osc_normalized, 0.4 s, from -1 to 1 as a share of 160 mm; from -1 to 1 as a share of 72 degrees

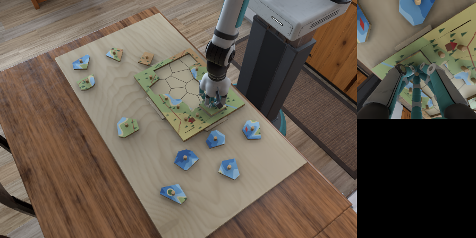R 462 181 60, 0 0 -100, 9 -100 0, 7, tips 0 -11 147, 11 -3 147, 7 10 147, -6 10 148, -11 -4 147. Base. Camera 893 624 907, -28 -45 -85, -83 55 -1

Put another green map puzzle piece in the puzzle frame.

[-0.004, 0.006, -0.033, 0.001, -0.002, -0.003, 1.00, 0.000, 0.000, 0.000, 0.000, 0.000, 0.000, 0.000, 0.000, 0.000, 0.000, 0.000, 0.000, 0.000, 0.000, 0.000, 0.000, 0.000, 0.000]
